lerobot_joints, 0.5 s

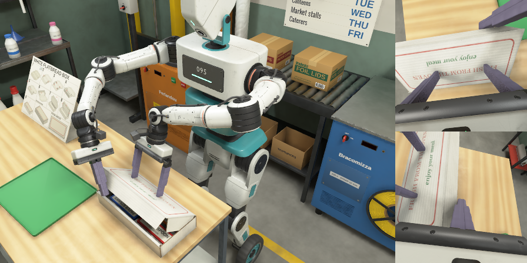R joints 85 26 -95 70 -75 52 -49, 614 -32 929, 20 52 -83, 98 -11 17, 0. L joints 103 20 -111 105 77 -69 -92, 493 51 935, 35 0 -94, -1 -100 0, 124. Torso joints 385. Base. Camera 988 764 1784, -59 -55 -59, -68 74 -2
{"right_j1.pos": 85.4, "right_j2.pos": 26.1, "right_j3.pos": -94.7, "right_j4.pos": 70.4, "right_j5.pos": -75.0, "right_j6.pos": 52.1, "right_j7.pos": -48.5, "right_grip.pos": 0, "left_j1.pos": 103.2, "left_j2.pos": 20.3, "left_j3.pos": -110.8, "left_j4.pos": 105.0, "left_j5.pos": 76.9, "left_j6.pos": -69.4, "left_j7.pos": -92.0, "left_grip.pos": 97, "t1.pos": 385.3, "forward.pos": 0.0, "left.pos": 0.0, "turn_left.pos": 0.0}

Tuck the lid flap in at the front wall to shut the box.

{"right_j1.pos": 82.2, "right_j2.pos": 16.7, "right_j3.pos": -90.9, "right_j4.pos": 49.6, "right_j5.pos": -64.4, "right_j6.pos": 68.3, "right_j7.pos": -64.3, "right_grip.pos": 0, "left_j1.pos": 101.3, "left_j2.pos": 19.4, "left_j3.pos": -111.6, "left_j4.pos": 102.2, "left_j5.pos": 76.0, "left_j6.pos": -68.4, "left_j7.pos": -93.3, "left_grip.pos": 97, "t1.pos": 385.0, "forward.pos": 0.0, "left.pos": 0.0, "turn_left.pos": 0.0}
